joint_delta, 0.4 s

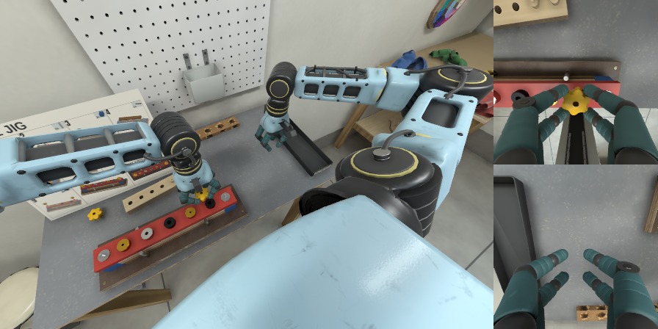R joints 58 92 -65 124 87 -83 -46, 364 -374 121, 0 0 -100, 20 98 0, 19, tips 18 -18 131, 19 18 131, -19 18 131, -19 -18 131. L joints 105 -1 -107 96 -76 73 -10, 352 -89 130, 0 1 -100, -22 -98 -1, 19, tips 19 18 130, 19 -18 131, -19 -19 131, -19 19 131. Torso joints 688. Base. Camera 108 -49 577, 43 -37 -82, -64 -76 0

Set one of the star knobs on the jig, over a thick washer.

R500499500500500499502501t500500500i500500501m500500500r500500500 L481390512425500499540486t500491497i500517493m500516494r500483493 B500500500
